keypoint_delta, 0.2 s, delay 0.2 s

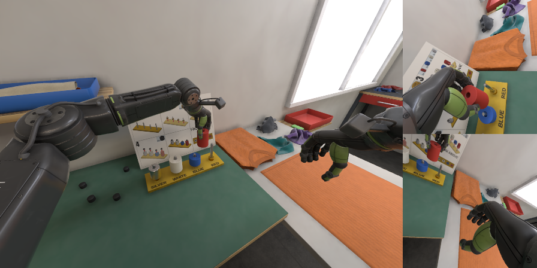R 300 265 267, 0 100 -1, -8 1 100, 49, tips 14 15 124, 21 79 125, 4 79 125, -13 80 122, -28 81 110. L 10 307 509, 0 100 0, -39 0 -92, 41, tips 15 -17 124, 22 -72 126, 4 -74 125, -13 -65 122, -28 -69 109. Base. Head 0 32. Camera 495, 0 52 85, 100 0 0

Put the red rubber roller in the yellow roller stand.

R500500500500499495500499504t500500500i500500500m500500500r500500500l500500500 L540505522504500516498499486t502471492i499518495m501509497r500501500l500499500 B500500500 E501500
